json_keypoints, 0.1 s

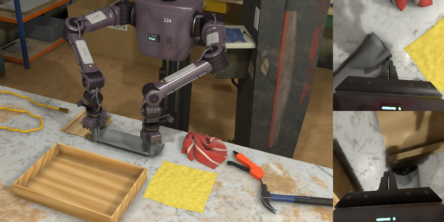R 530 -142 31, 0 0 -100, -98 18 0, 3. L 525 125 32, -1 0 -100, 72 70 -1, 2. Base. Camera 1833 669 1114, -80 -29 -53, -37 93 3
{"right": {"points": [530.3, -142.4, 151.4, 541.3, -144.3, 31.3, 518.7, -140.2, 31.4]}, "left": {"points": [526.3, 124.7, 151.9, 533.1, 132.2, 31.8, 517.4, 116.8, 32.0]}, "base": [0.0, 0.0, 0.000]}

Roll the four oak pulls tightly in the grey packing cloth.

{"right": {"points": [525.5, -142.6, 146.8, 537.3, -144.9, 26.7, 513.0, -140.5, 26.8]}, "left": {"points": [520.9, 125.1, 146.0, 528.2, 133.4, 26.0, 511.5, 117.1, 26.1]}}
